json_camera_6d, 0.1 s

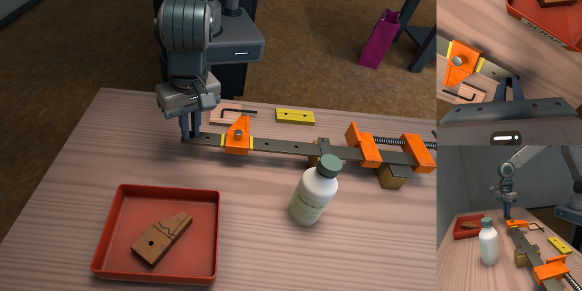R -59 -30 567, -5 67 74, -88 33 -35, 12. Camera 475, 5 -67 -74
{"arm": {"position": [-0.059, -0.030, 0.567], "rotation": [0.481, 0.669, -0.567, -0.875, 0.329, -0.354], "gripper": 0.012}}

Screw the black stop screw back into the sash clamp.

{"arm": {"position": [-0.059, -0.031, 0.568], "rotation": [0.364, 0.702, -0.612, -0.930, 0.243, -0.275], "gripper": 0.009}}
